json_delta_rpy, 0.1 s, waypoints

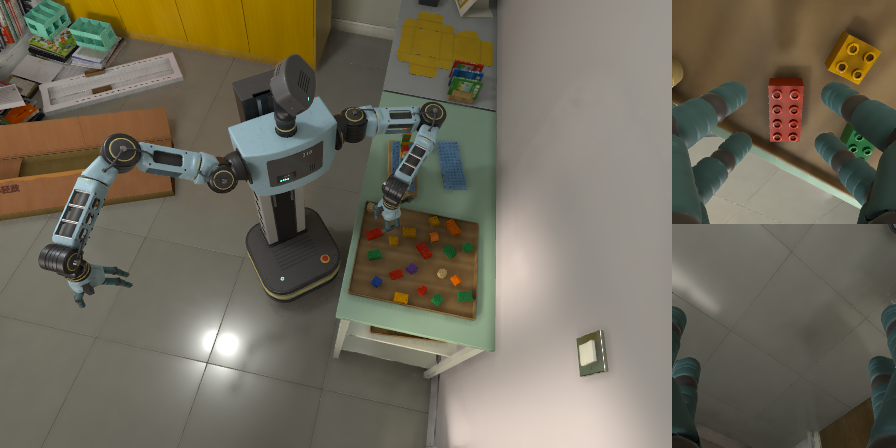R 216 -671 228, 0 0 -100, 0 100 0, 112, tips 19 -66 131, 19 66 131, -19 66 131, -19 -66 131. L 337 249 88, 0 0 -100, 100 -8 0, 43, tips 19 30 131, 19 -30 131, -19 -30 131, -19 29 131. Base. Camera 844 -306 1358, -40 27 -88, 47 88 5

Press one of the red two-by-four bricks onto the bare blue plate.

{"right": {"position": {"x": 0.1, "y": -0.2, "z": -0.1}, "rotation": {"roll": -0.1, "pitch": -0.1, "yaw": 0.0}}, "left": {"position": {"x": -1.1, "y": -9.6, "z": -9.5}, "rotation": {"roll": 0.0, "pitch": -0.1, "yaw": -0.9}, "grip": 0.39, "thumb": {"thumb_x": 0.0, "thumb_y": -0.5, "thumb_z": 0.3}, "index": {"index_x": 0.0, "index_y": 0.2, "index_z": 0.4}, "middle": {"middle_x": 0.0, "middle_y": 0.2, "middle_z": 0.4}, "ring": {"ring_x": 0.0, "ring_y": 0.3, "ring_z": 0.2}}, "base": {"forward": -0.2, "left": 0.1, "turn_left": 0.0}}
